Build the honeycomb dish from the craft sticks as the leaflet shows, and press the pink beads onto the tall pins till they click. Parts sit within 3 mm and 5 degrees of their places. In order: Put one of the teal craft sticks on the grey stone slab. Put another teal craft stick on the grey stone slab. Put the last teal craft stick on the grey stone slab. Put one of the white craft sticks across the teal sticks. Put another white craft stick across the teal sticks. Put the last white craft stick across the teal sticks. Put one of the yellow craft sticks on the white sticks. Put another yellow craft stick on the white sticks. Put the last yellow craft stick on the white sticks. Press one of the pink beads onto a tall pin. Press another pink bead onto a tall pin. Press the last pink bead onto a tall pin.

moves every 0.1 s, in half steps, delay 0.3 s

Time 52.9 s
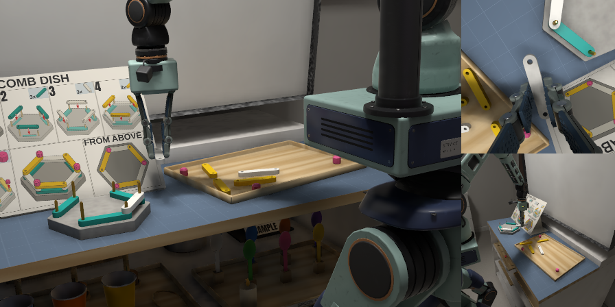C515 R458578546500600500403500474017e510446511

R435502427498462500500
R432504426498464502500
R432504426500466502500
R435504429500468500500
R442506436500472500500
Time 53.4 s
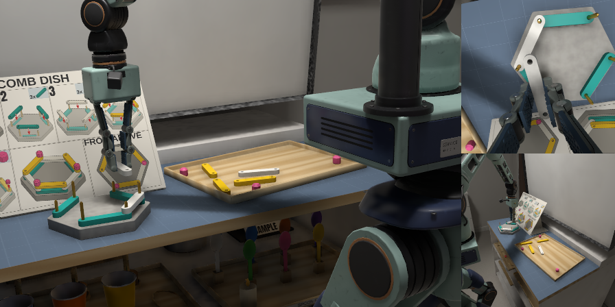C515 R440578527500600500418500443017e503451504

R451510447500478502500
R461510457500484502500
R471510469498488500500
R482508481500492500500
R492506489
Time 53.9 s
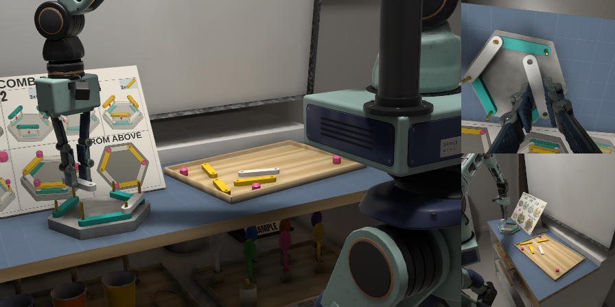C515 R426580511500600500434500425017e496459497

hold
hold
R500500502
hold
hold
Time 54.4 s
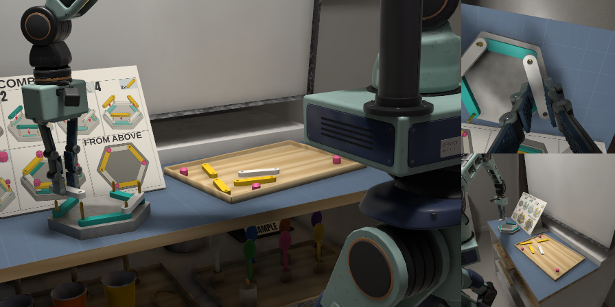C515 R423582508500600500436500423017e494461496

R498504500
R498510500
R498514500
R500514500
R500514500
R500516500
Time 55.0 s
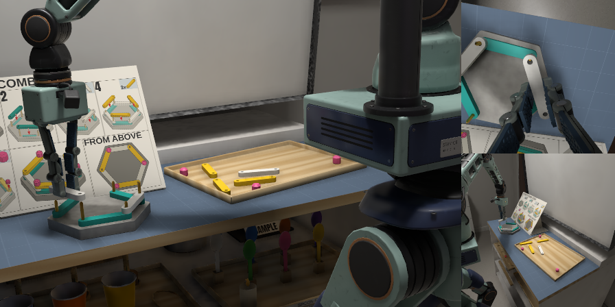C515 R423583508500600500436500423017e494463496

R500516500
R500516500
R500522500
R500528500
R498524500
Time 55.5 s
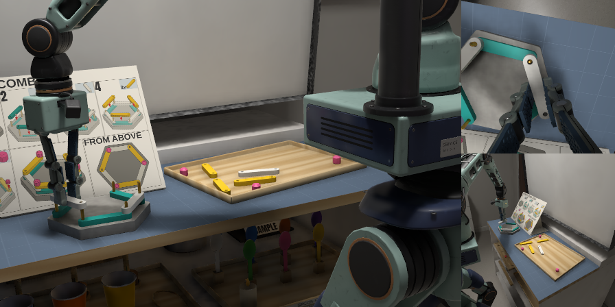C515 R423587508500600500436500423017e493465496

R498514500
R500508500
hold
hold
R500502500500500500513
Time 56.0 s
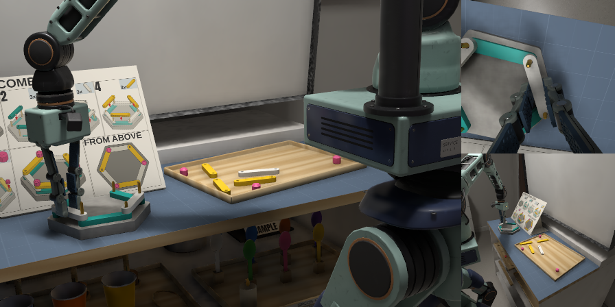C515 R423592508500600500436500423017e491468497

hold
hold
hold
R500490500
R500474500
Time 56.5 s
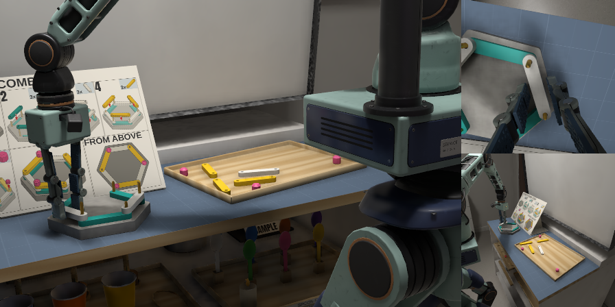C515 R423593508500600500436500423030e491468497

R505454503500498500500
R515438511500496500500
R536440529500492500500
R563458551500486500500
R582480565500480498500
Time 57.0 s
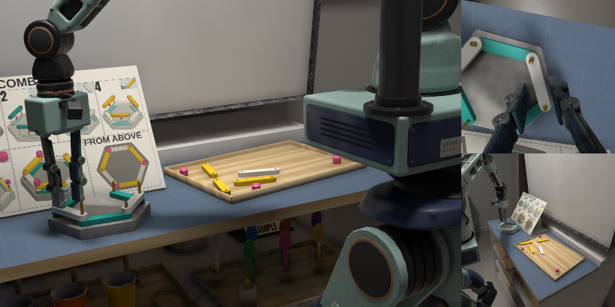C515 R424584509500600500437500422030e494462497

R590492572500478498500
R590496572500478498500
R589498570500478498500
R589500570500476498500
R589502570500476498500
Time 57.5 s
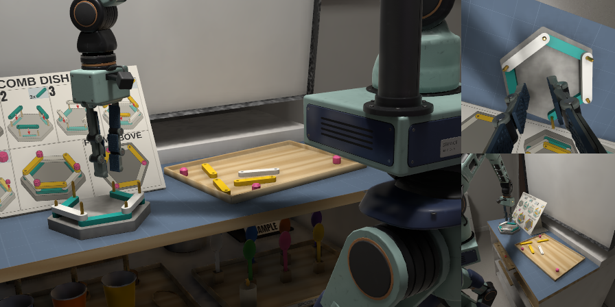C515 R445577526499600500452500412030e507448507

R587500570500476498500
R589500570500474498500
R587500570500474500500
R590500572500476500500
R587500570500476498500
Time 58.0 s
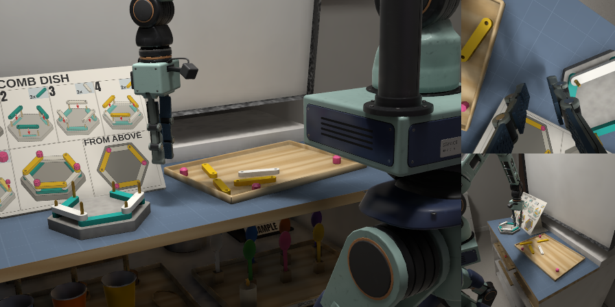C515 R469577545500600500473500404030e521441519

R589502570500476498500
R587506568500478500500
R589510568500478500500
R587516566502478498500
R575524560502482498500
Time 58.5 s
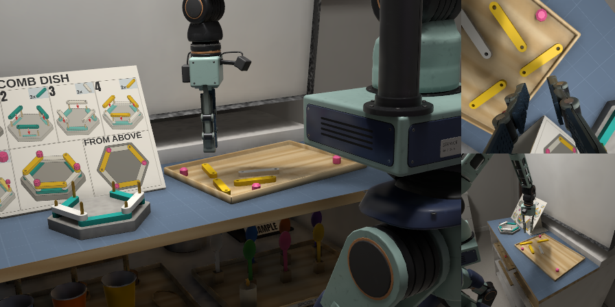C515 R495578566499600500498500400030e536439531

R563530551500486500500
R551532541500488500500
R536532529502490500500
R522526516
R512518508500498498500
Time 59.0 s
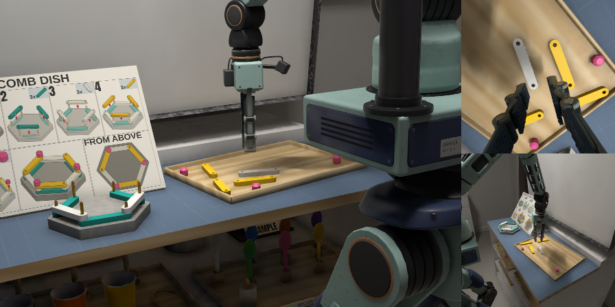C515 R512585579499600499512500401030e547443542

hold
R500502502
hold
R500500500
R500504500
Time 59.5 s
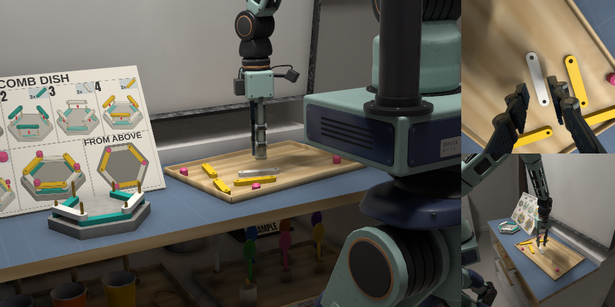C515 R515589582500600499515499401030e548446545

R498512498
R498524498
R498532498
R498532498
R498528498
R500522500
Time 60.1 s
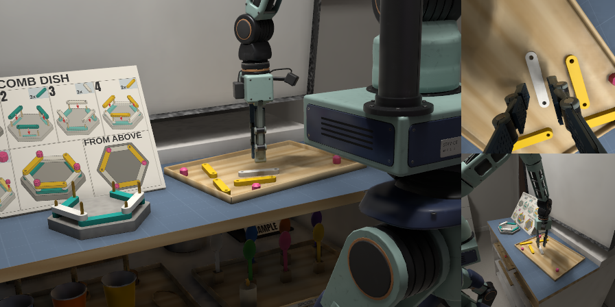C515 R515592581500600499515499401030e546449547

R500516500
R500510502
hold
hold
R500500500502500500470
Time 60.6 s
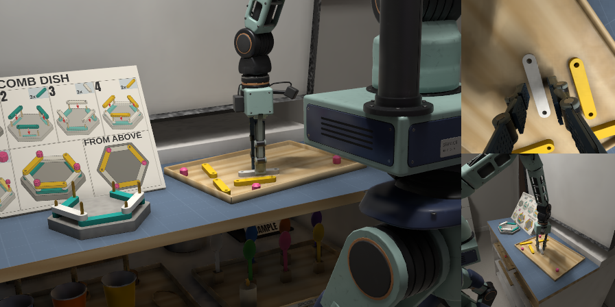C515 R514599581500600499515499401030e544453549

hold
hold
hold
hold
hold
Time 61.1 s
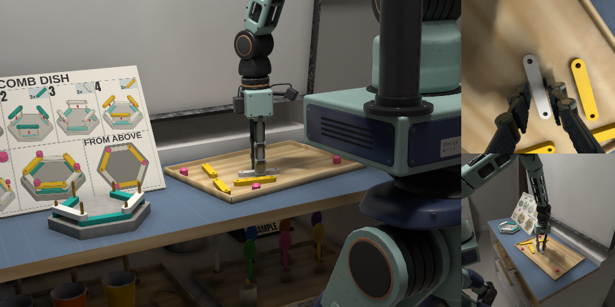C515 R514599581500600500515500401018e543452549

hold
hold
R500484500
R500466498
R495444497498498500500
R486432493
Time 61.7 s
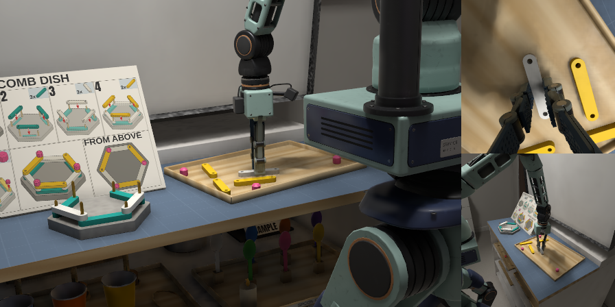C515 R514597581500600501515500401017e544452549

R462430481500496500500
R436438468500496500500
R416458460500494500500
R407478455500494500500
R405492454500494500500
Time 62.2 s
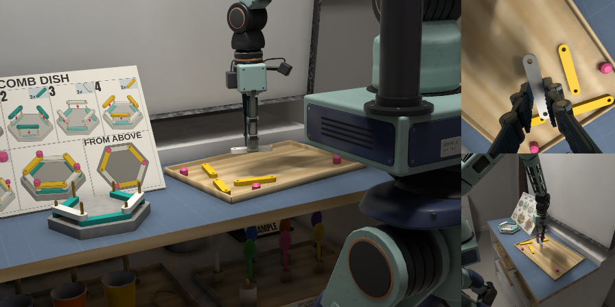C515 R507581577500600500517500402017e545441540

R405498452498494500500
R405502452498492500500
R403502452500492502500
R403500452500494502500
R405500452500494502500
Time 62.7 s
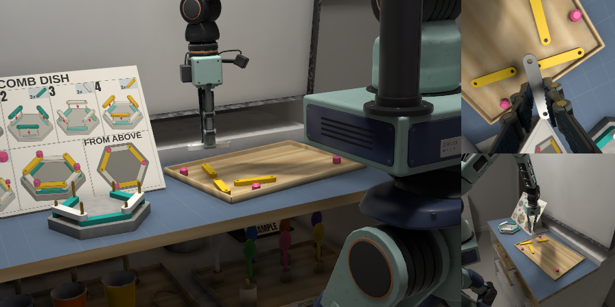C515 R482578565501600500523499403017e532443534

R407500453500494502500
R405500454500494502500
R405502454500494500500
R405504454500492500500
R414506458500494502500
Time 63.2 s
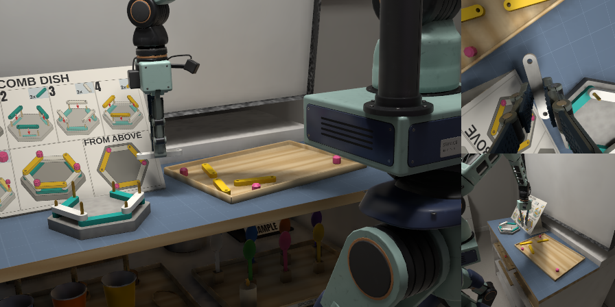C515 R456578552500600500529500404017e518450528

R423508460500496502500
R436510468500496502500
R448510476
R464508483
R477508486
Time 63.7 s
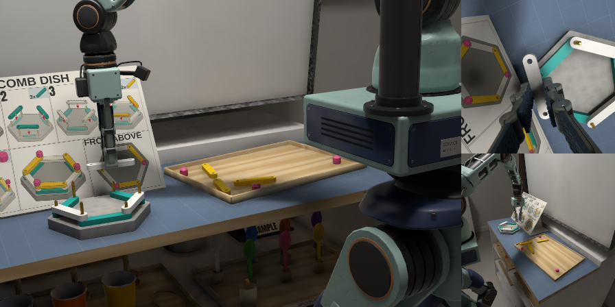C515 R434580540501600500534500406017e505462523

R489506494
R496502499
hold
hold
R500504500500498500500
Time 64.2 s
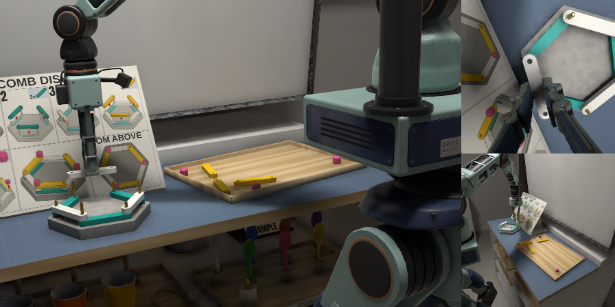C515 R428582538500600500534500406017e501466521

R500508500
R500512500
R500512500
R500514500
R500516500
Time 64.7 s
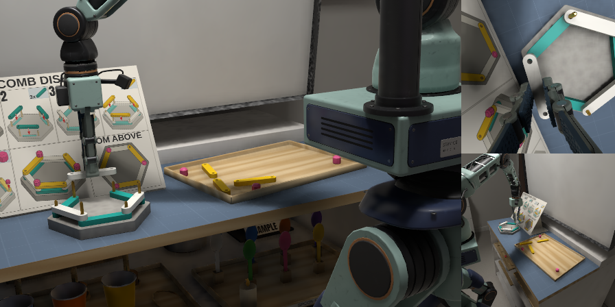C515 R428583538500600500535500406017e501467521

R500518500
R500518500
R500522500
R500526500
R500522500
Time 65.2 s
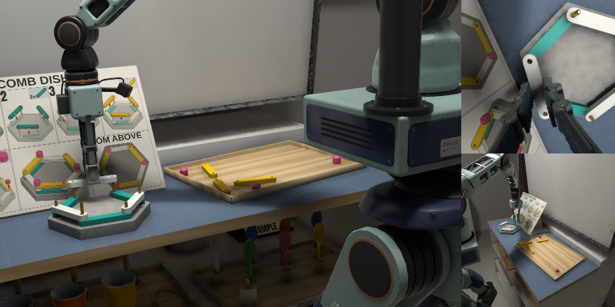C515 R428588538500600500535500406017e500469522

R500516500
hold
hold
hold
R500502500500498500513
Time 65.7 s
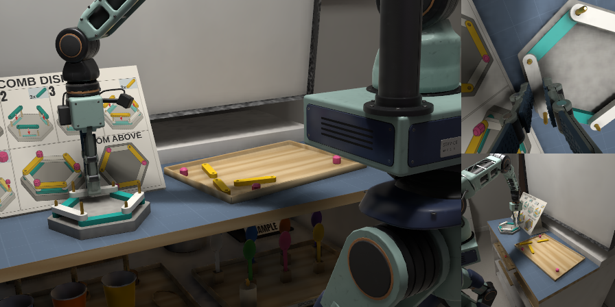C515 R428592537500600500535500406017e498472522

hold
R500502500500500500500
hold
R500492500
R500476500
R504454501
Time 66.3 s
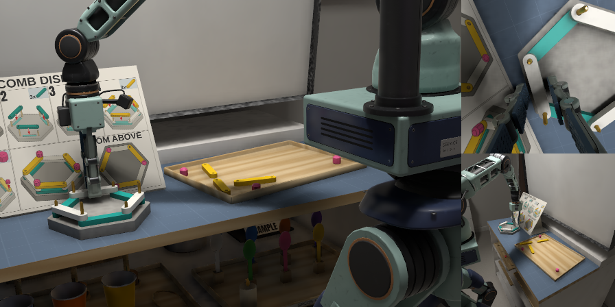C515 R428593537500600500536500407030e498472522

R513436504
R535438513500502500500
R570458523500504500500
R594476530
R600488533498504498500
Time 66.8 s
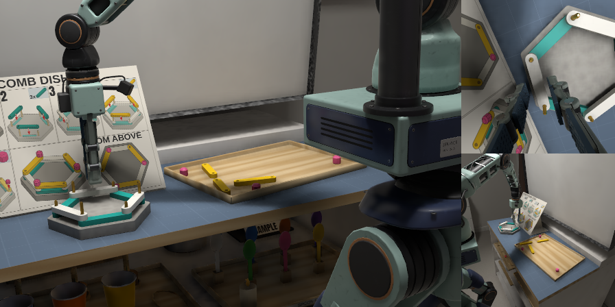C515 R430582538500600500535500406030e503462522

R602496533498504498500
R605500534500504498500
R605500534500504498500
R602500533500506498500
R603502535
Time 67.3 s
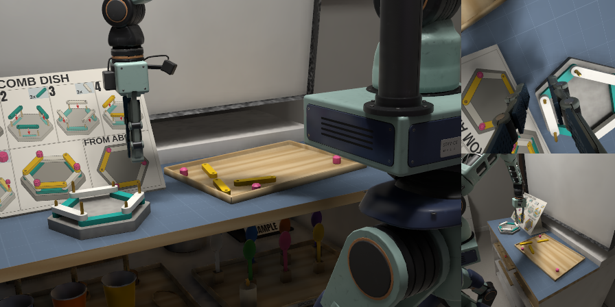C515 R456577547499600500532500405030e519447526

R603502535500504498500
R603506535500504498500
R602512533500504500500
R596518530500504500500
R585524528500504498500
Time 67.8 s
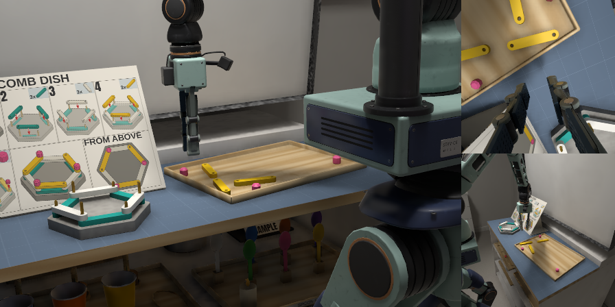C515 R483578556500600500528500404030e534439530

R572530524500504498500
R556532517
R541530512
R524524507
R513518504500502498500
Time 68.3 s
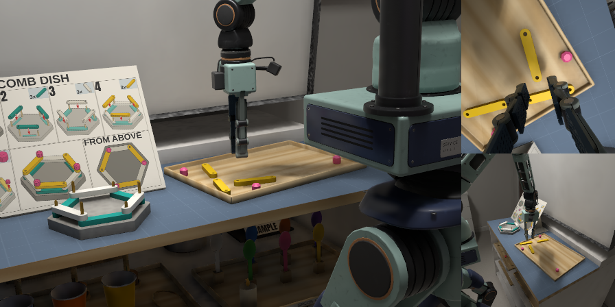C515 R507584564500600500524500403030e543439536

hold
hold
hold
hold
R500508502
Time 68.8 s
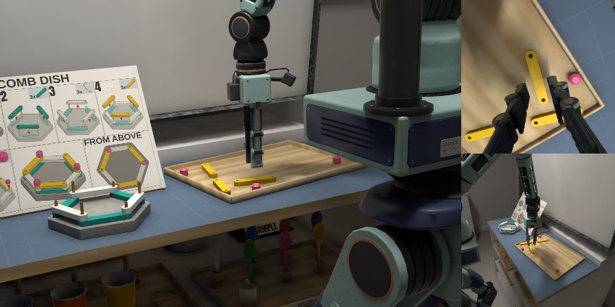C515 R511588565500600500524500403030e543441539

R500518502
R500530500
R500534500
R500532500
R500526500
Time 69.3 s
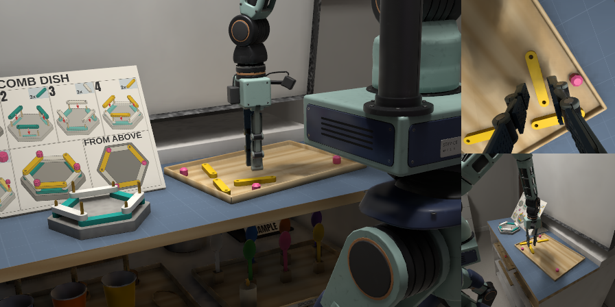C515 R511592565500600500524500403030e542444540

R500520500
R500514500
hold
hold
R500500500500500500470
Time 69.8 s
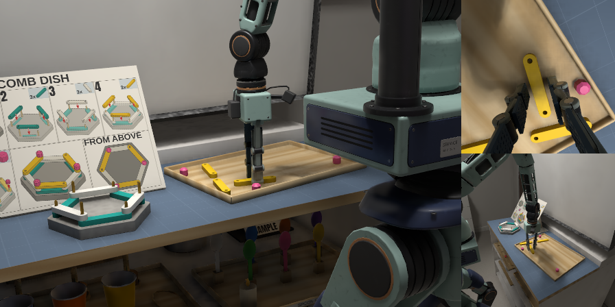C515 R511599565500600500524500403030e538448543

hold
hold
hold
hold
hold
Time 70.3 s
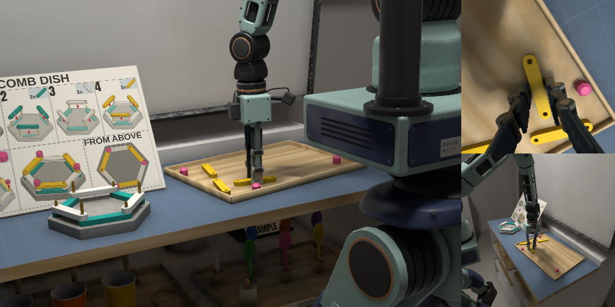C515 R511599565500600500524500403017e538448543

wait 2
R500482500
R500462498
R495438493
R483424487500498500500
R461426467500496500500
